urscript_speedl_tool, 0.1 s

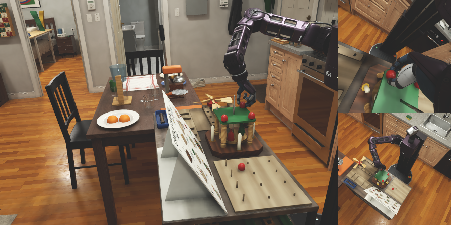R 294 452 1080, -26 96 6, 94 27 -21, 19, tips 12 23 104, 20 54 106, 6 55 105, -8 33 50, -17 33 45. Base. Camera 617, -2 40 91, 100 5 0

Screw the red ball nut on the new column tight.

speedl(in_tool([-0.003, -0.007, 0.002, -0.01, 0.56, 2.07]), a=5)
rq_move(240)
set_thumb([0.000, 0.000, 0.000])
set_index([0.000, 0.000, 0.000])
set_middle([0.000, 0.000, 0.000])
set_ring([0.001, 0.010, -0.006])
set_little([0.000, 0.000, 0.000])
set_base([0.000, 0.000, 0.00])
